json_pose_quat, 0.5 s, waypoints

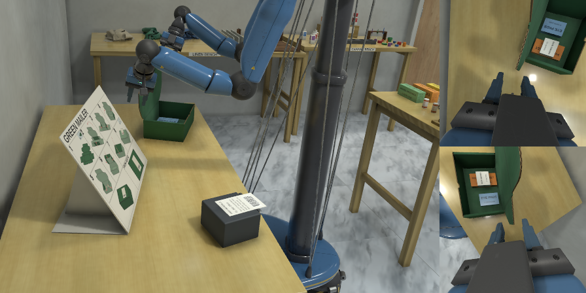R 542 -199 229, 24 47 -85, 96 0 28, 40. L 550 182 184, 29 -42 -86, -95 -20 -23, 40. Base. Camera 128 1591 671, 8 -91 -41, -99 -11 6
{"right": {"position": [0.542, -0.199, 0.229], "rotation": [0.074, -0.655, -0.704, -0.266], "gripper": 0.040}, "left": {"position": [0.550, 0.182, 0.184], "rotation": [0.066, 0.730, -0.630, 0.255], "gripper": 0.040}, "base": [0.000, 0.000, 0.000]}

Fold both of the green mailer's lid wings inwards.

{"right": {"position": [0.541, -0.200, 0.228], "rotation": [0.074, -0.654, -0.704, -0.266]}, "left": {"position": [0.542, 0.159, 0.228], "rotation": [0.075, 0.655, -0.704, 0.264]}}
